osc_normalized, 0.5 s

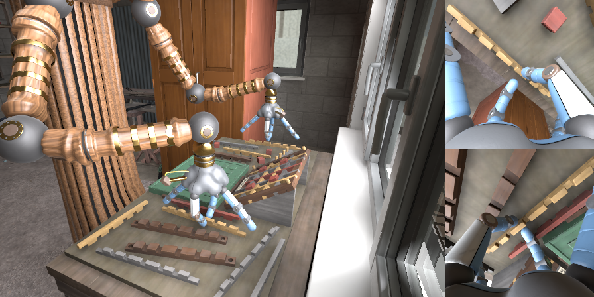R 578 -291 40, 0 0 -100, 12 99 0, 16, tips 0 -18 179, 146 0 157, 0 18 178, -145 0 158. L 638 414 66, 0 0 -100, -6 -100 0, 16, tips 0 18 179, 144 0 160, 0 -18 178, -146 0 157. Base. Camera 845 -893 531, -31 87 -38, 94 33 -1

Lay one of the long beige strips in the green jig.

[0.006, 0.005, -0.010, 0.000, 0.000, 0.000, 0.83, 0.000, 0.000, 0.000, 0.000, 0.000, 0.000, 0.000, 0.000, 0.000, 0.000, 0.000, 0.000, 0.000, 0.000, 0.000, 0.000, 0.000, 0.000, 0.84, 0.000, 0.000, 0.000, 0.000, 0.000, 0.000, 0.000, 0.000, 0.000, 0.000, 0.000, 0.000, 0.000, 0.000, 0.000]
